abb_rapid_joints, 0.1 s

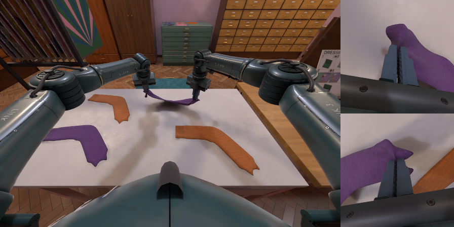R joints 93 13 -103 45 -79 84 -106, 619 -140 909, -1 0 -100, -68 -73 1, 2. L joints 89 13 -97 48 -105 69 -128, 695 142 911, 39 9 -91, 21 -98 0, 4. Torso joints 365. Base. Head 0 45. Camera 111 0 1295, 71 0 -71, 0 -100 0
T_ROB_R: MoveAbsJ [92.6,12.7,-102.9,44.7,-79.0,83.8,-105.9], vmax, fine, tool0;
T_ROB_R: g_MoveTo 2.4;
T_ROB_L: MoveAbsJ [88.8,12.8,-96.7,47.8,-104.9,68.5,-128.2], vmax, fine, tool0;
T_ROB_L: g_MoveTo 4.0;
Set_torso [364.7];
Set_base [0.0,0.0,0.0];
Set_head [-0.1,45.1];

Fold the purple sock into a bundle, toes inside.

T_ROB_R: MoveAbsJ [92.6,12.5,-102.9,44.6,-79.0,83.8,-105.9], vmax, fine, tool0;
T_ROB_R: g_MoveTo 4.1;
T_ROB_L: MoveAbsJ [88.8,12.8,-96.7,47.8,-104.8,68.5,-128.3], vmax, fine, tool0;
T_ROB_L: g_MoveTo 5.3;
Set_base [2.4,31.4,0.0];
